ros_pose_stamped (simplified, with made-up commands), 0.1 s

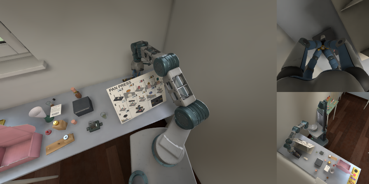R 651 101 918, 0 0 -100, -52 86 0, 18, tips 0 -18 158, 19 0 158, 0 19 157, -19 0 158. Base. Head -6 54. Camera 12 156 1555, 58 -6 -81, -10 -100 0
pose: {position: {x: 0.6505, y: 0.1014, z: 0.9181}, orientation: {x: -0.269, y: 0.963, z: 0.001, w: 0.000}}
gripper: {position: 0.0179}
thumb: {thumb_x: 0.0000, thumb_y: -0.0184, thumb_z: 0.1577}
index: {index_x: 0.0186, index_y: 0.0000, index_z: 0.1576}
middle: {middle_x: 0.0000, middle_y: 0.0185, middle_z: 0.1572}
ring: {ring_x: -0.0188, ring_y: 0.0000, ring_z: 0.1579}
base: {forward: 0.0000, left: 0.0000, turn_left: 0.000}
head: {pan: -0.098, tilt: 0.950}

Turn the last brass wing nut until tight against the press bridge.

pose: {position: {x: 0.6508, y: 0.1013, z: 0.9179}, orientation: {x: -0.058, y: 0.998, z: 0.001, w: 0.000}}
gripper: {position: 0.0181}
thumb: {thumb_x: 0.0000, thumb_y: -0.0182, thumb_z: 0.1579}
index: {index_x: 0.0177, index_y: 0.0000, index_z: 0.1567}
middle: {middle_x: 0.0000, middle_y: 0.0187, middle_z: 0.1572}
ring: {ring_x: -0.0186, ring_y: 0.0000, ring_z: 0.1578}
